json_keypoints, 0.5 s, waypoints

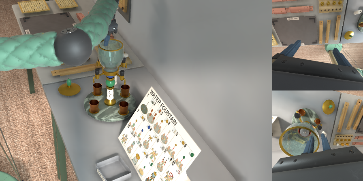R 702 121 344, -10 13 -99, -56 81 16, 24. L 519 636 477, 0 0 -100, 0 -100 0, 110. Base. Camera 631 -1426 1185, 12 80 -58, 99 -11 5
{"right": {"points": [713.9, 105.1, 461.9, 714.5, 103.0, 339.9, 689.8, 138.9, 347.1]}, "left": {"points": [518.8, 636.3, 597.0, 518.6, 571.3, 477.0, 518.6, 701.3, 477.0]}, "base": [0.0, 0.0, 0.000]}

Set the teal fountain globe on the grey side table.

{"right": {"points": [748.2, 106.0, 462.5, 747.3, 104.5, 340.5, 768.3, 142.7, 347.9]}, "left": {"points": [518.7, 636.6, 597.2, 518.5, 571.5, 477.3, 518.5, 701.5, 477.2]}, "base": [0.0, 0.2, 0.000]}
